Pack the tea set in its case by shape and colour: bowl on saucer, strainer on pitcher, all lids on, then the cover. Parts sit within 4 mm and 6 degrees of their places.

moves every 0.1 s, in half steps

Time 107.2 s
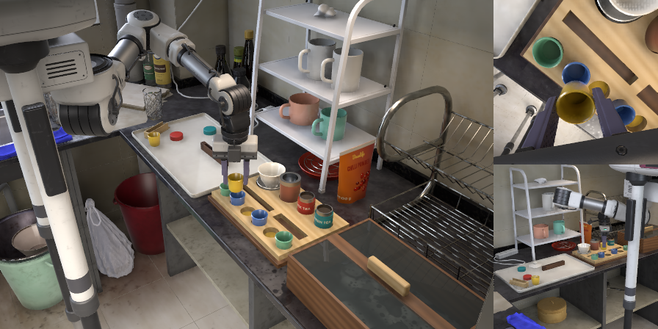C531 R493673510499600500600501496041e433588573

R565502413
R565506413
R563512414e609514450
R556520424
R546532440
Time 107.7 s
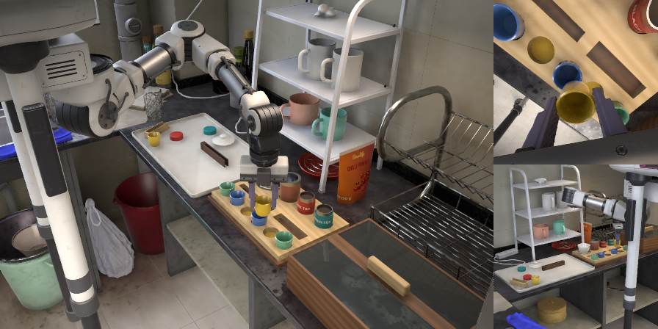C531 R509675487499600500600501496041e462592561

R530538461
R515536484
R503526496
hold
hold
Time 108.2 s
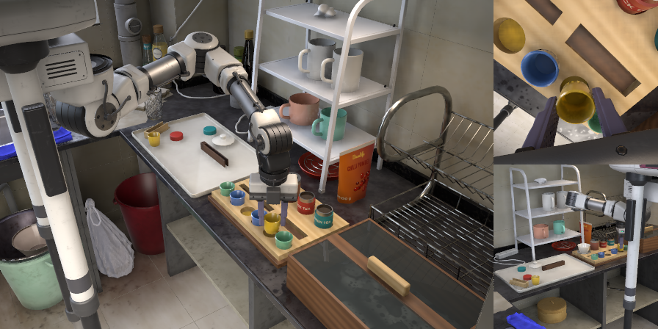C531 R513683482499600500600501496041e469598557

hold
R498502501502500499500
R496506502
R496508502502500499500
R498508501
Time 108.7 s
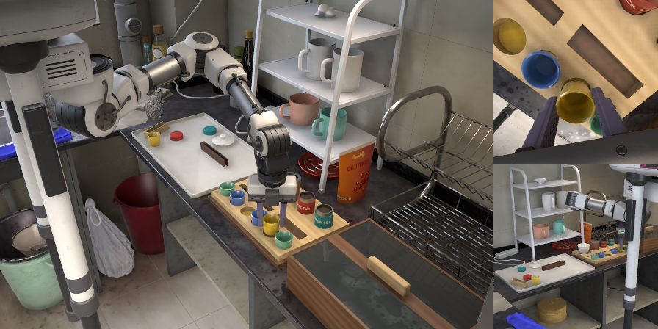C531 R513684482500600501600500496041e469598557

R500508500
R500510500
R500510500e502498499
R500510500
R501508502
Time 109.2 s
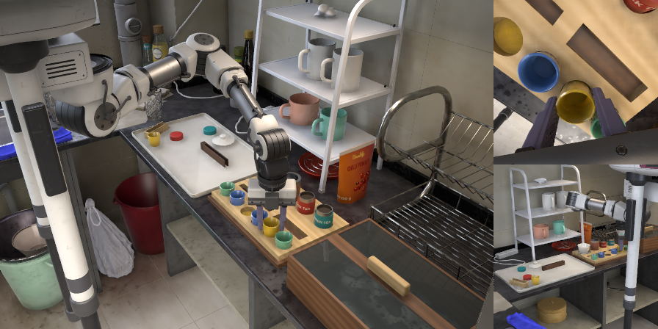C531 R513687482500600501600500496041e470599557

R500510500
R500510500
R500510500
R501506502
R500500500
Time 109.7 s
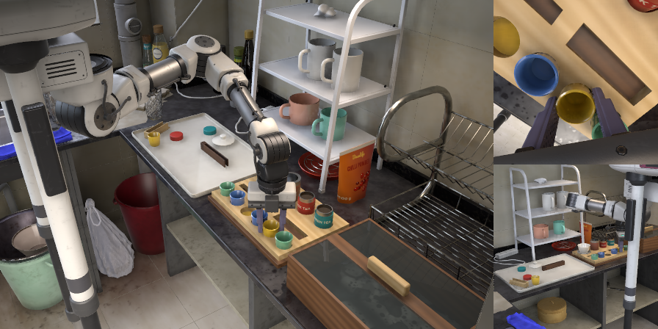C531 R513689482500600501600500496041e470600557

hold
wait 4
R500500500500500500516
hold
hold
hold
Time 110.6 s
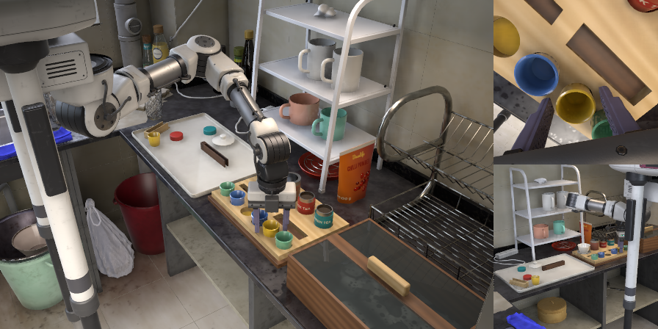C531 R513689482500600501600500496057e470600557

hold
R500498500
R500496500
R499484503
R497468504
R485450520
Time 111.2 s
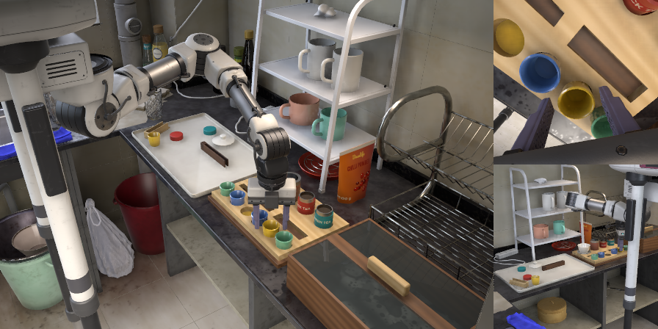C531 R512685483500600501600500496057e469599557

R467438542
R452444566e419456544
R441462580e399462549
R435480587e388474548
R434490589e380484542
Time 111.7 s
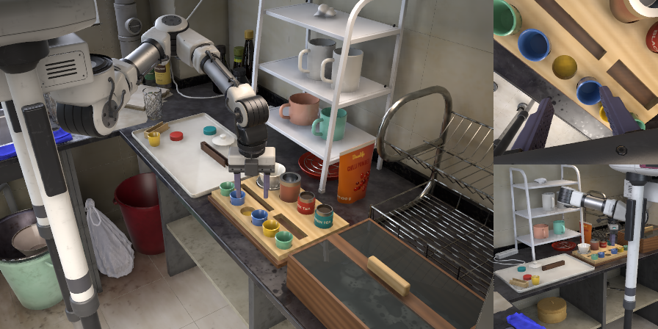C531 R500673500500600501600500496057e446589569

R434496589e378486532
R434500589e375486522
R434502589e374490514
R434500589e375490503
R434500588e377490493
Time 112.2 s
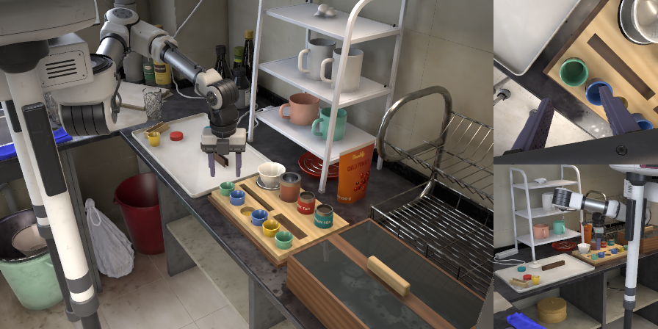C531 R482672525501600500600499496057e411586574

R434500588e379490485
R434500589e387490477
R435500591e392492470
R434500589e403496465
R434500589e413496462
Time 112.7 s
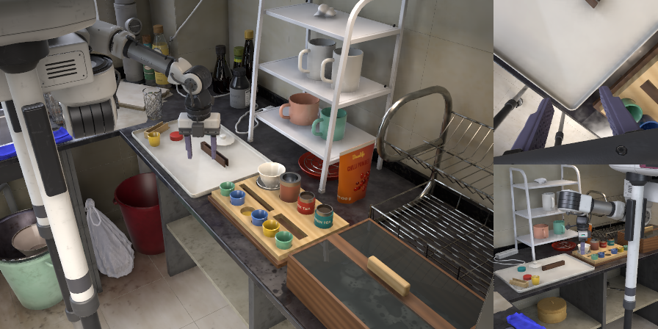C531 R465672549501600500600499496057e381584568

R434500589e424496461
R434500588e433498462
R434500588e442500463
R436500589500500500500
R436500589
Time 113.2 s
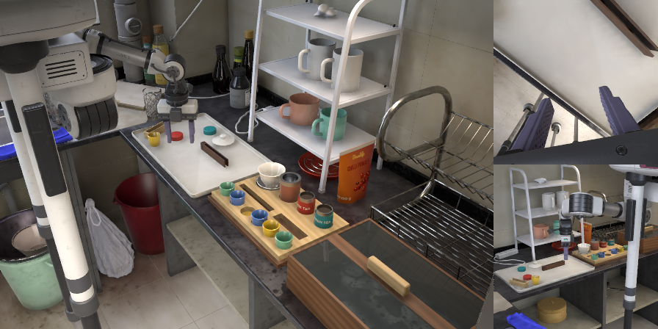C531 R447673573501600500600499496057e362584557

R434500589e466508476
R434500589e475506481
R436502589e480510485
R436508589e485516492
R436512589500500500500e489518496
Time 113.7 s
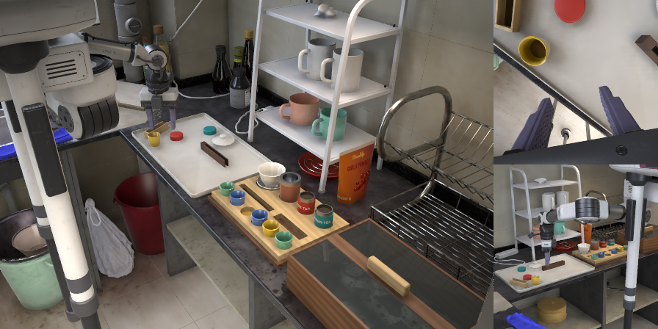C531 R430673597501600500600499496057e355588553

R444524576
R456534561
R474538537
R490536516
R499524503
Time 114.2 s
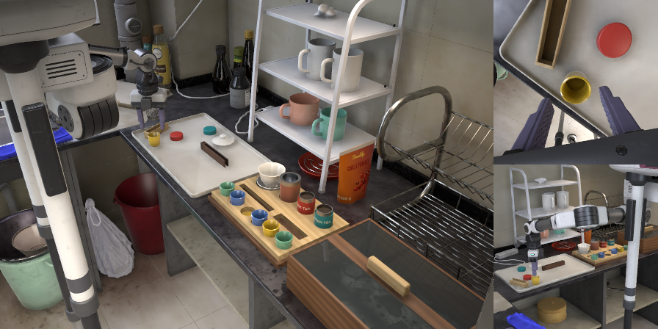C531 R420682611501600499600499496057e354595554

hold
hold
R500500500
hold
R500510500
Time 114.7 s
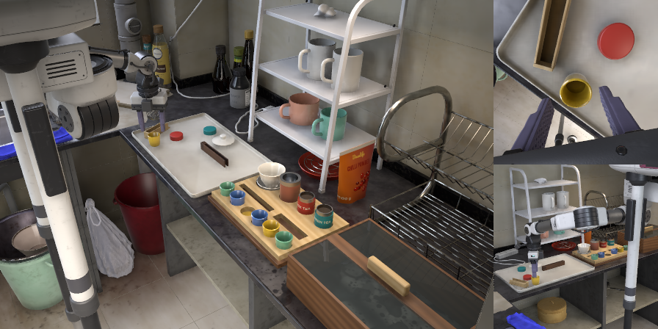C531 R420683611501600500600499496057e354596554

R500522500499500503500
R500530500e509510509
R500532500e505512506
R500528500e502514504
R500520500e501510502
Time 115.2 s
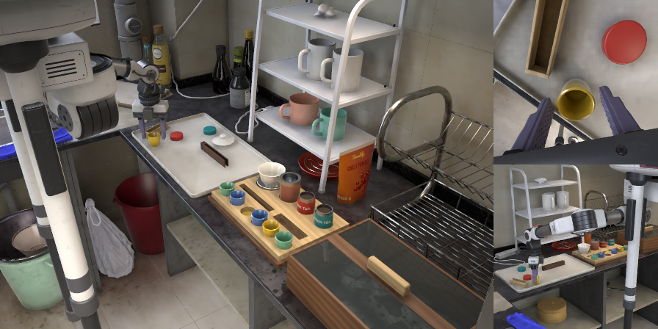C531 R420691611499600499600501496057e356599556

R500510500e500502500
R500504500
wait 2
R500500500500500500460
R500500500500500500460
R500500500500500500460
hold
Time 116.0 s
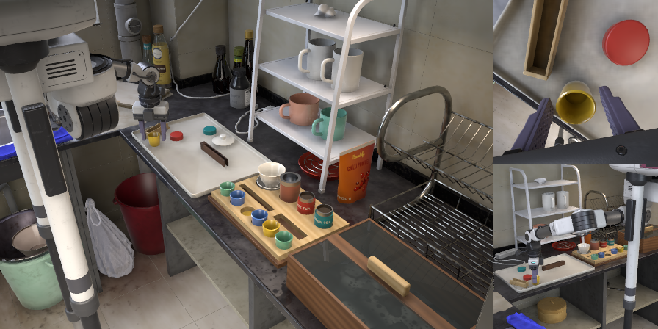C531 R420692611499600499600501496053e356600556

hold
R500500500500500500460
R500500500500500500490
R500500500500500500490
R500498500500500500490
hold
R500496500
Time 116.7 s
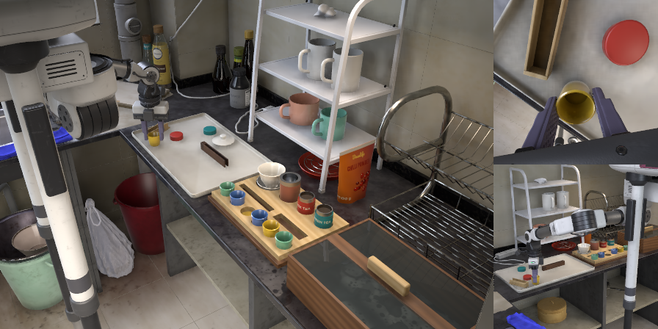C531 R420692611499600500600501496041e356599556

R500484500
R501466497
R512446483
R527430465e497452488
R544434443e503452492
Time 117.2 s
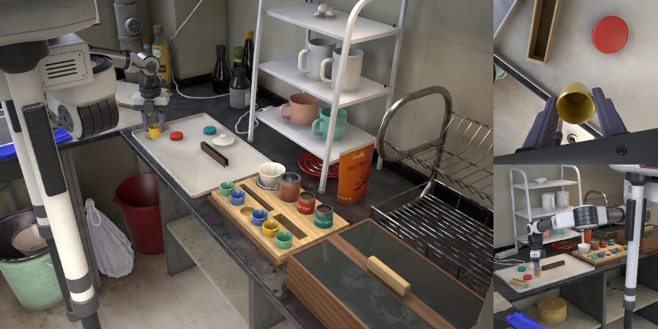C531 R423681607500600500600500496041e355593554

R556452427e507462497
R562472417e509472500
R565484413e517480507
R568492411e523488516
R568498411e530490521
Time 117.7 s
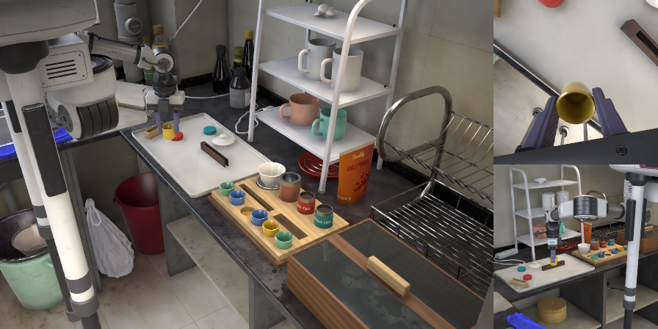C531 R439673585499600500600501496041e358585555

R566500412e536492525
R566500412e543494528
R566500412e551496533
R566500412e559500536
R566500412e571502537
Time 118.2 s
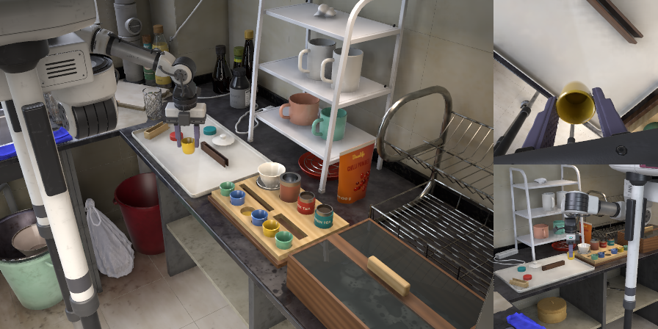C531 R457672561499600500600501496041e371584563

R566502412e580502537
R566500412e586504536
R566500412e596506534
R566500412e607506528
R568500411e613508523
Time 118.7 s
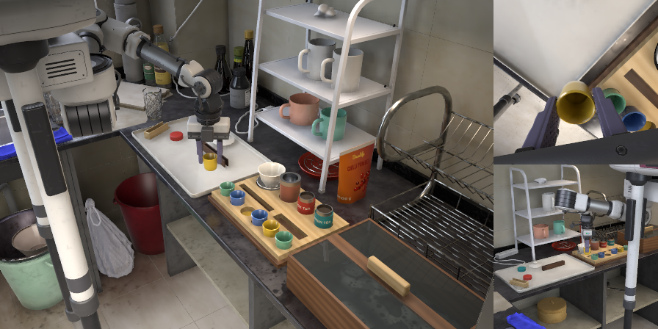C531 R475672537499600500600501496041e397584572

R568502411e618508514
R566502412
R566506412
R566512412
R557524426e613522481
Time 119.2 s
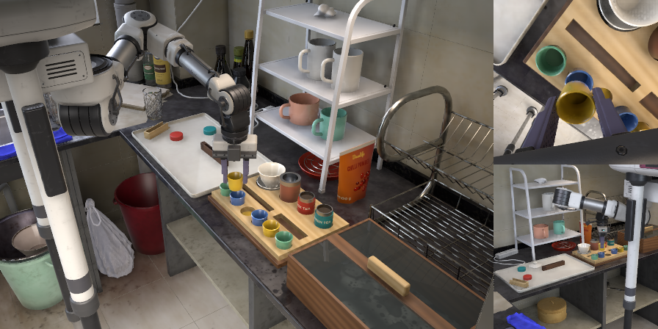C531 R492674513499600500600501496041e430589573

R546534442
R527538465
R511536486
R503522496
R500508500
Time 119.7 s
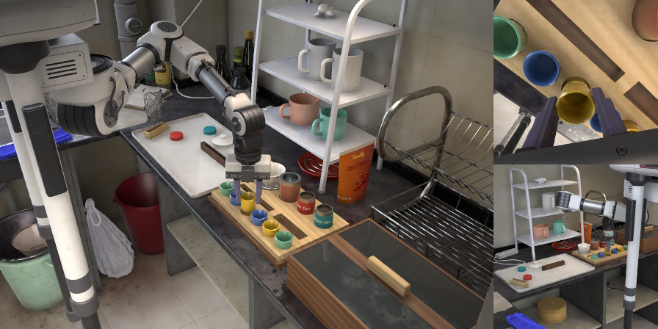C531 R499683505499600499600501496041e444595571

hold
hold
R498502501
R498506501
R499508498502500499500
R499510498
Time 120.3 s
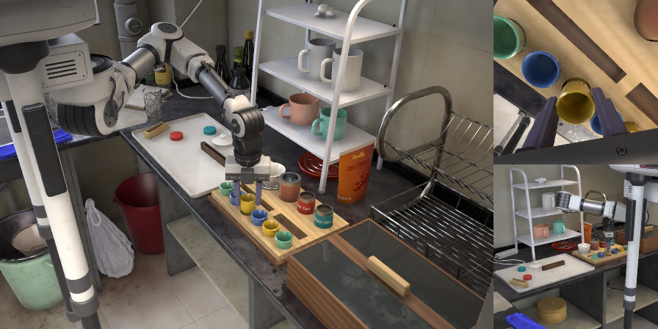C531 R499684504499600500600501496041e444595571

R500512500
R500512500
R500510500
R500510500
R500512500
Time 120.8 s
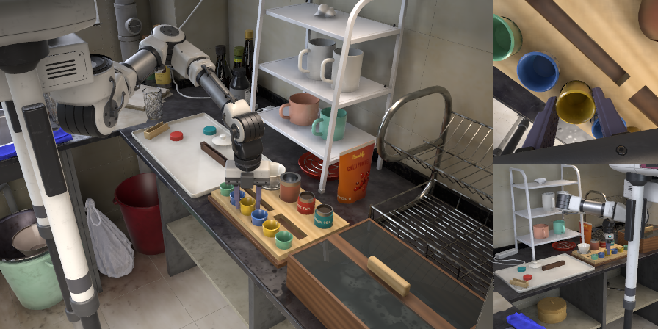C531 R499687504500600500600500496041e445597571

R500512500
R500510500
Re504496498
hold
hold
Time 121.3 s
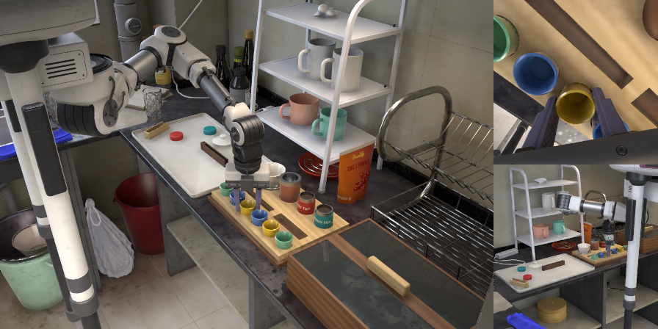C531 R499689504499600500600501496041e446598570

hold
R500502500500500500511
hold
hold
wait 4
R501498502
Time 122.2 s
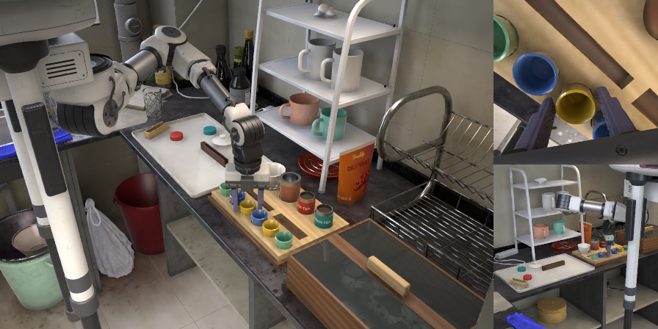C531 R499689504499600500600501496052e446598570

R501490502
R498474501
R493460508
R476450534500502500500
R460452559500506500500e413458518
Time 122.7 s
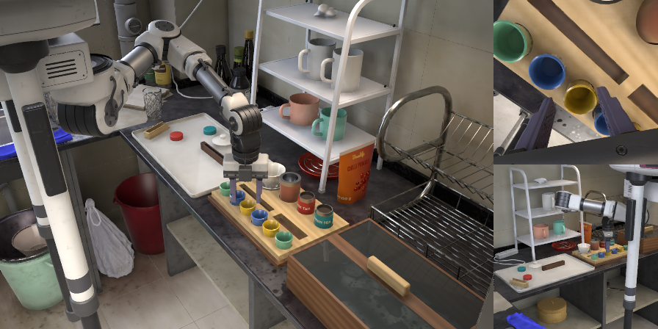C531 R497681508500600500600500495052e439593572

R447464579500508500500e389464518
R441480589498508501500e377474513
R438490592499510503500e378482506
R437496595501512502500e380482496
R436500593500512500500e385484487
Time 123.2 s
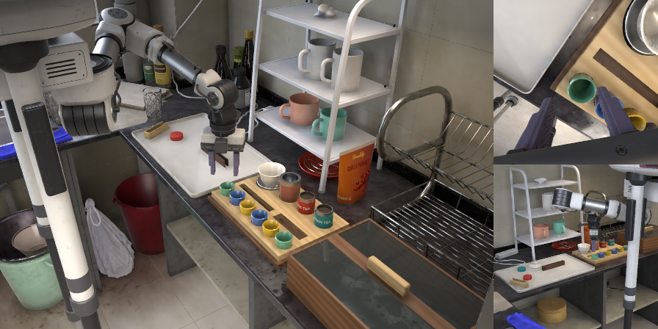C531 R481675531500600500599500486052e408586574

R436500593500510500500
R437500595501512502500
R439500594501512502500
R439500594500512500500e416494469
R437500595500514500500e429492468
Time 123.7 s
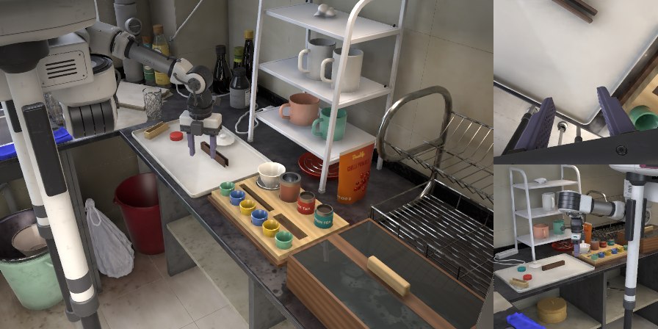C531 R465676557500600499597500476052e380584568

R437500595500514500500e436498469
R439500594500512500500e444502472
R438500592500512500500
R438500592503514501500
R439500594503514501500e467510483
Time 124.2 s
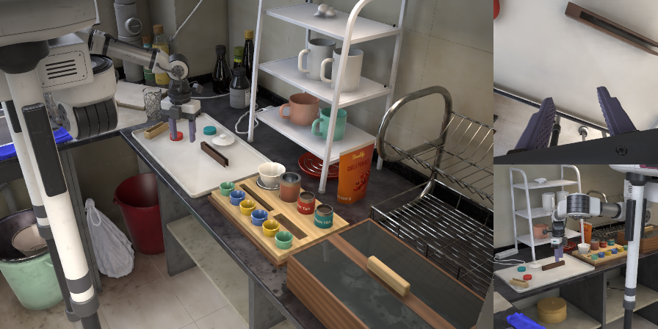C531 R448676582500600499593500464052e365586560

R439500594500512500500e475508485
R437500595500512500500e482514491
R437500595500512500500e486514494
R439502594500512500500
R438504592501510502500
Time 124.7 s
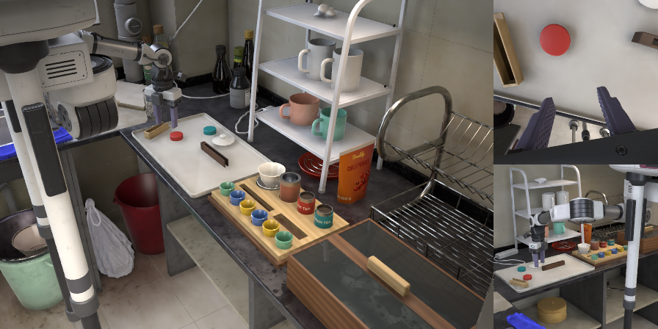C531 R431676608500600499589499454052e361590558

R441508593503510501500e504524509
R442516588502510499500e508528512
R452530574502508499500e511534514
R466540554e513530514
R484540528
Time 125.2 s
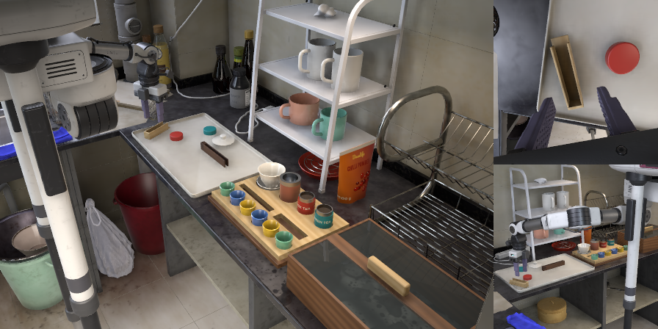C531 R417682629500600499585499447052e363598561

R495530509
R501516502
hold
hold
R504516498500502500488
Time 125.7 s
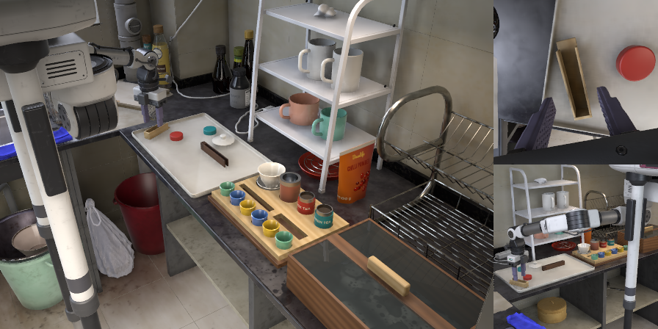C531 R417686630500600500585500447052e363600562

R504530500
R504532500
R500524500
R498512501
R500504500
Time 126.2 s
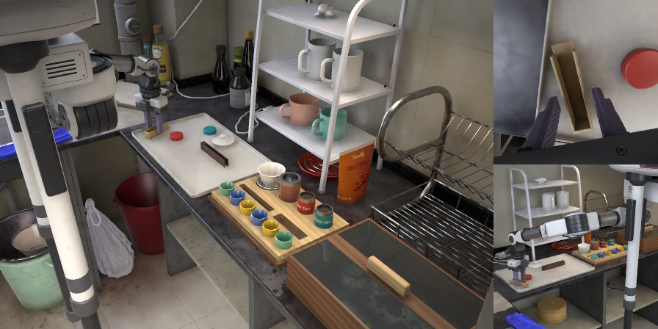C531 R417693630500600500585500447040e364604562

hold
hold
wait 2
R500500500500500500460
hold
hold
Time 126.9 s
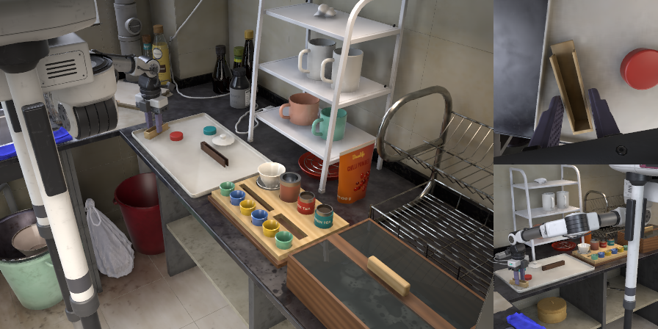C531 R418693630500600500585500447026e364604562

hold
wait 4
R500498500
R500496500
R500486500
R500472500
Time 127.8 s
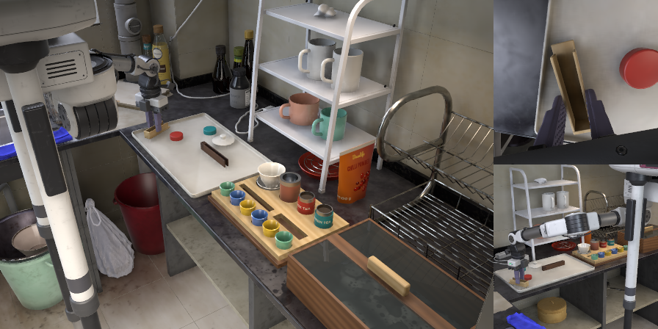C531 R418692630500600500585500447025e364604562

R505450493500504500500e495466494
R516426479500508500500e493448490
R532420460500512500500
R545432441498518501500
R554452427498524501500e495464489
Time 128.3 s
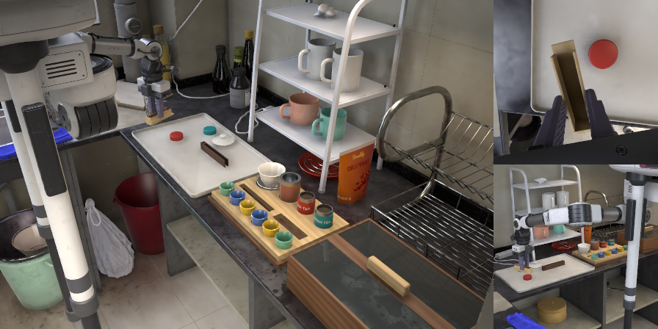C531 R424674622500600500579500439025e362593559

R561470419498528501500e498470492
R564484416500530500500e502474495
R566494415498532501500e507484501
R566498415497534499500e515494508
R567500414497536499500e519494511
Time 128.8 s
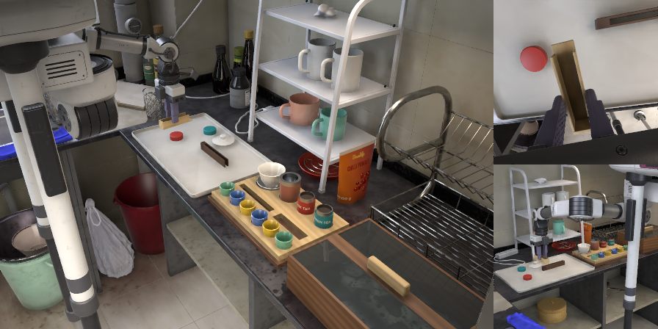C531 R440670599499600500559500419025e363587559

R566500415500538500500e522494514
R563500419500538500500e528496517
R563500419499536498500e534498519
R562500421499536498500e539500521
R560500422500536500500e547500524
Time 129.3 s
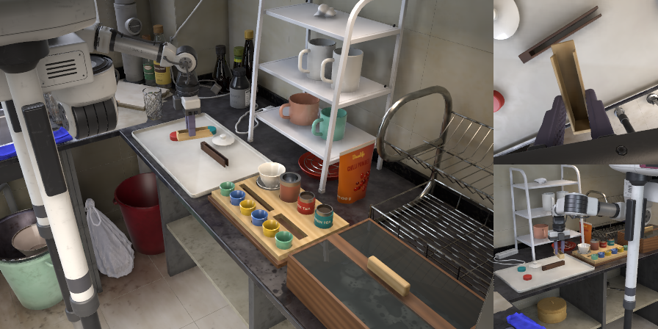C531 R458670577500600500528500404025e371585564

R560500422498536501500e551504527
R560500422498538501500e555502527
R560502422500538500500e561500526
R560500422500536500500e568502525
R560500422499536498500e573506522
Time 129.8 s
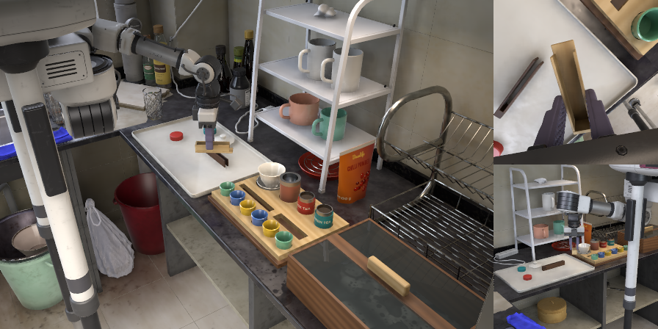C531 R474669556499600500493500400025e388586571

R560500422499536498500e577506521
R560500422500536500500e587506518
R562500421500538500500e594508515
R564500420498538501500e596506509
R563500419498536501500e601506502
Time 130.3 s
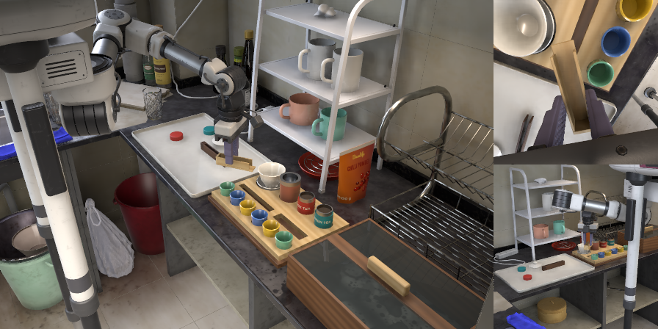C531 R490670534499600500459499409025e412587575

R564500416499536498500e603512497
R566498415499536498500e608510488
R566500415500534500500e612508479
R566502415500534500500e608512475
R566506415499534498500e604516467
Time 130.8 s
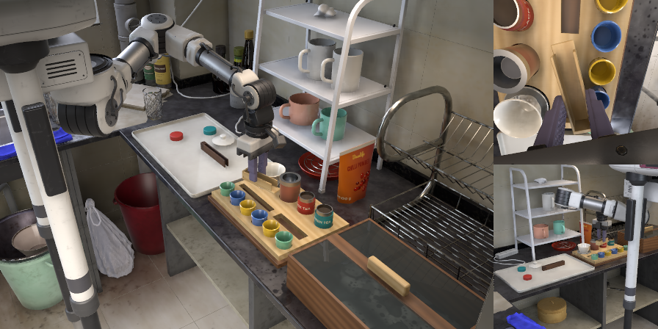C531 R507670511499600500432499427025e442590570

R564512416499530498500e601518460
R565522418499528498500e596524456
R555536429499524498500e585530455
R540550450500516500500e561532466
R524550471500508500500e540532476
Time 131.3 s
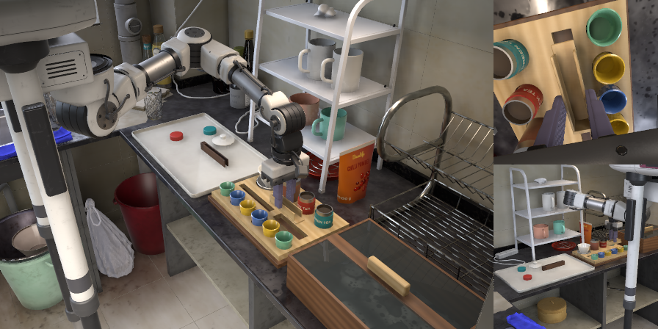C531 R522678492499600500417499445025e466597559

R510542489e514524493
R501526497
R499510503
hold
R500500500
hold
R501502502
